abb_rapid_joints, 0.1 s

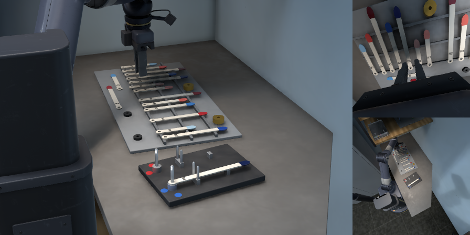R joints 38 39 61 0 78 49, 482 -333 835, 1 -2 -100, -100 -5 -1, 21. Torso joints 293. Base. Camera -954 25 1402, 86 -27 -43, -31 -95 -1
MoveAbsJ [38.2,39.3,61.0,-0.3,78.5,49.0], vmax, fine, tool0;
g_MoveTo 20.7;
Set_torso [292.8];
Set_base [0.0,0.0,0.0];

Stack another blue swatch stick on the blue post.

MoveAbsJ [37.5,40.2,59.6,-0.2,79.8,53.6], vmax, fine, tool0;
Set_base [0.1,0.0,0.0];
